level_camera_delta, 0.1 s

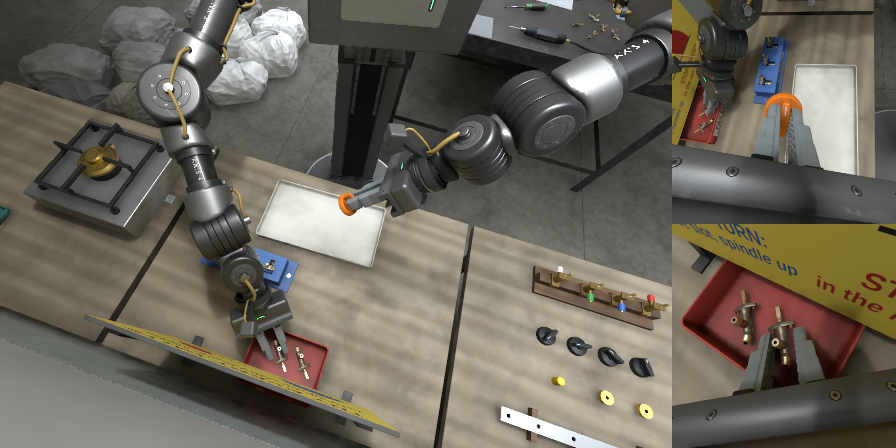R -87 718 47, 28 73 -63, -92 0 -40, 21. L 62 480 277, -71 71 2, 32 29 90, 10. Base. Camera 1562, 5 90 43, 100 -5 0

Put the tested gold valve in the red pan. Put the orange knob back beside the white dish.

R499500501 L500500500500500500490 B500500500
